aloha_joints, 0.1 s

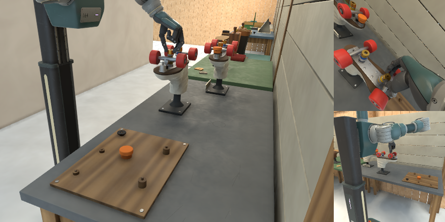R joints 104 37 -106 125 58 -67 80, 479 -3 1037, 0 0 -100, 96 29 0, 16, tips 16 31 124, 24 62 125, 7 62 125, -10 41 57, -21 41 51. Torso joints 733. Base. Camera 814 -921 1199, -32 86 -40, 93 36 5
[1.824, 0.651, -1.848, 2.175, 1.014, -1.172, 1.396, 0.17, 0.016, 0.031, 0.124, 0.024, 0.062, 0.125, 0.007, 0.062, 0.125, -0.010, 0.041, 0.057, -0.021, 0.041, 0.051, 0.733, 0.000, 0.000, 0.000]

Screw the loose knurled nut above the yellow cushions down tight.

[1.798, 0.479, -1.807, 2.120, 1.055, -1.556, 1.915, 0.01, 0.018, 0.058, 0.113, 0.022, 0.049, 0.120, 0.005, 0.050, 0.120, -0.010, 0.043, 0.056, -0.021, 0.041, 0.052, 0.734, 0.000, 0.000, 0.000]
